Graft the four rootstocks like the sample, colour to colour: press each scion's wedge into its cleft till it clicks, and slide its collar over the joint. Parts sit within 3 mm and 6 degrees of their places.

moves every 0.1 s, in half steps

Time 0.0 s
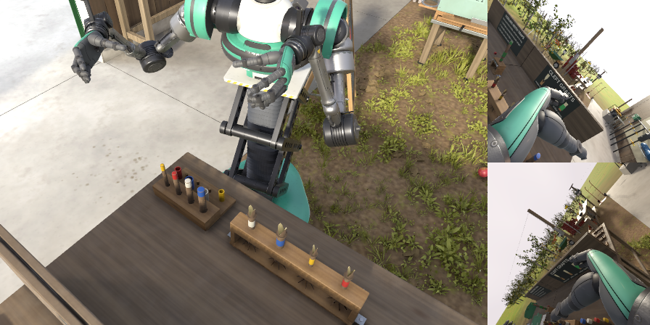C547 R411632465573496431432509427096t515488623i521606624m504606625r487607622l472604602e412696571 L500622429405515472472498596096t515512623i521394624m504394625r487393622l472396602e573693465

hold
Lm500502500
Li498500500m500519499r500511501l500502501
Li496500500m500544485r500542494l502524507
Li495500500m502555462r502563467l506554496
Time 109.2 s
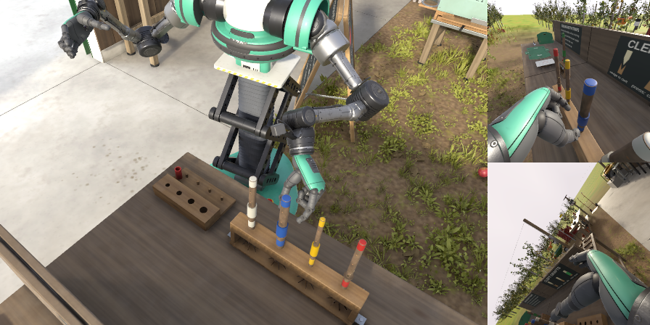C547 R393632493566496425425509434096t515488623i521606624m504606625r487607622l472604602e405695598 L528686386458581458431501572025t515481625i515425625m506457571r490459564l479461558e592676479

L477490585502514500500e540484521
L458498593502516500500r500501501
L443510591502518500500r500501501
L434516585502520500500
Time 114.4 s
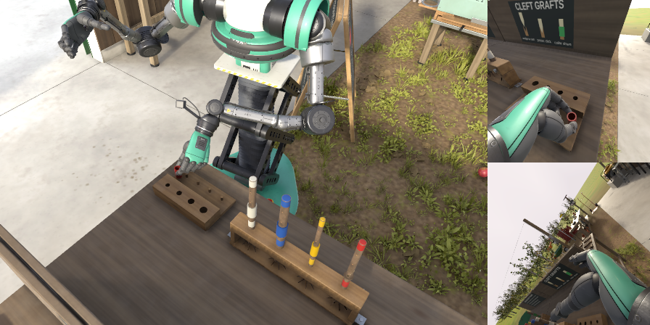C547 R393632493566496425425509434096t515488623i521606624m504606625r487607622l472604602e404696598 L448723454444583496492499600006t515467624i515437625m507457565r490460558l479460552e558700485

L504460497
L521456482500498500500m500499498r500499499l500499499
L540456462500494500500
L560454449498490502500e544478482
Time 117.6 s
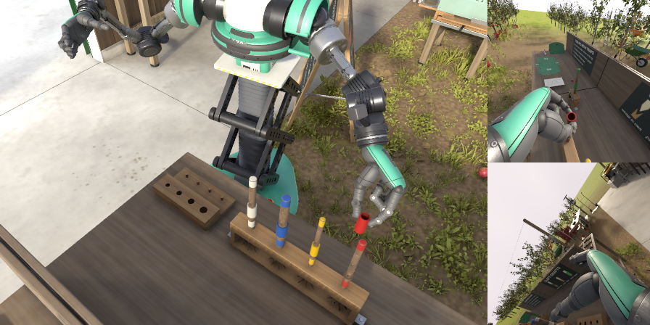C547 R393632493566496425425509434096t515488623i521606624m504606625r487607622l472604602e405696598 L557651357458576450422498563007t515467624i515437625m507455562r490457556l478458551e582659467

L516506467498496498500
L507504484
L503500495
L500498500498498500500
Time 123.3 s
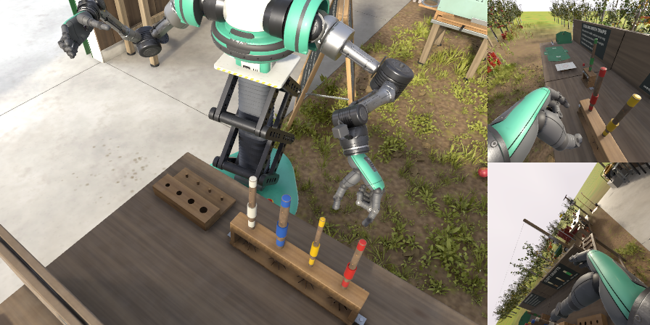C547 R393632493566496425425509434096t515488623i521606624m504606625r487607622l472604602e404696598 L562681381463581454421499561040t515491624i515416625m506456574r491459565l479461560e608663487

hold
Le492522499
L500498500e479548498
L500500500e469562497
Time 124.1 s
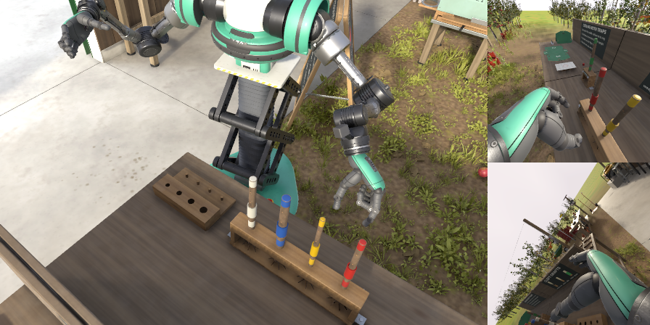C547 R393632493566496425425509434096t515488623i521606624m504606625r487607622l472604602e404695598 L562681381463581455421498561040t515491624i515416625m506456574r491459565l479461560e597681486

hold
hold
hold
hold
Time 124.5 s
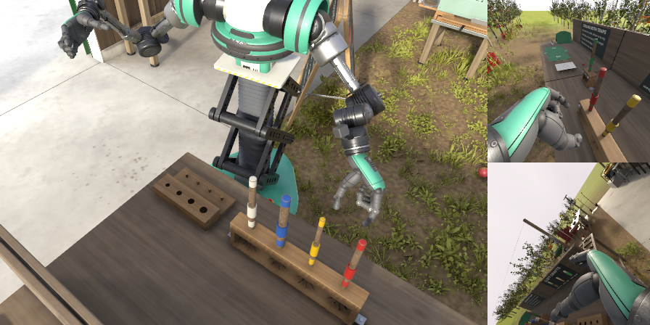C547 R393632493566496425425509434096t515488623i521606624m504606625r487607622l472604602e404696598 L562681381463581455421498561040t515491624i515416625m506456574r491459565l479461560e593684486

hold
hold
hold
hold
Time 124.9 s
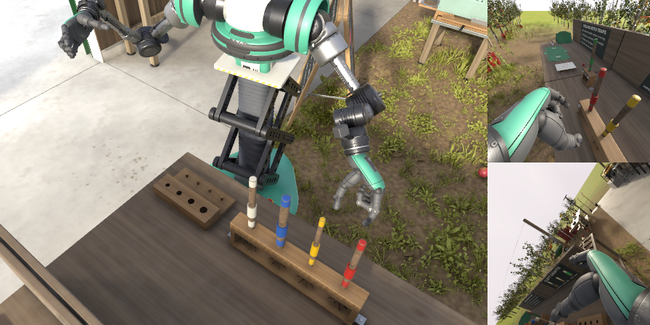C547 R393632493566496425425509434096t515488623i521606624m504606625r487607622l472604602e404696598 L562681381463581454421498561040t515491624i515416625m506456574r491459565l479461560e593684486

hold
hold
hold
hold
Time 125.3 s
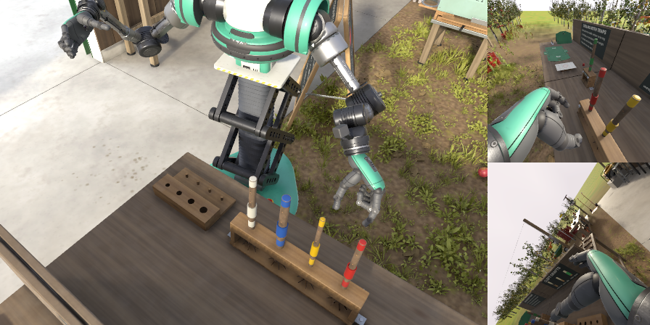C547 R393632493566496425425509434096t515488623i521606624m504606625r487607622l472604602e404696598 L562681381463581454421498561040t515491624i515416625m506456574r491459565l479461560e593684486

done
